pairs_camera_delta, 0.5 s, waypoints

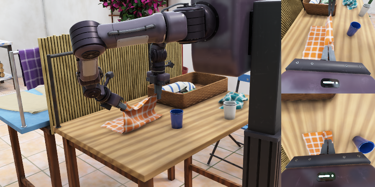R 85 15 1560, 2 94 33, 73 22 -65, 2. L -77 58 1397, 54 39 75, 73 22 -65, 2. Camera 583, -5 -95 -29

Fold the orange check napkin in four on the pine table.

R: position x=+14 y=+5 z=-21 rotation rx=-0.1 ry=+0.0 rz=-0.1 grip=-2 | L: position x=+19 y=+5 z=-25 rotation rx=-0.1 ry=+0.2 rz=-0.1 grip=-2
